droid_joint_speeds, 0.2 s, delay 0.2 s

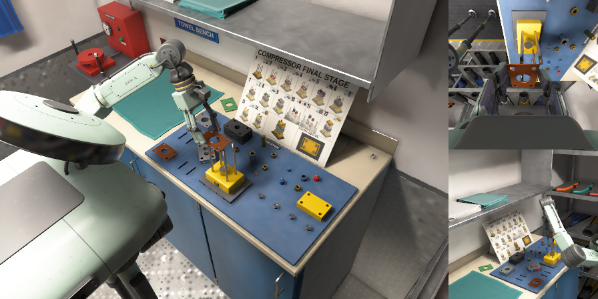R joints -85 110 49 111 -147 -100 -136, 523 30 239, -3 -41 -91, 100 -6 0, 57. Torso joints 618. Base. Camera 16 -549 912, 50 51 -70, 65 -75 -9

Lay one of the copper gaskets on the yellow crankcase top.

[0.01, -0.05, 0.07, 0.06, 0.04, 0.04, 0.01, 0.60, 0.000, 0.000, 0.000, 0.00]
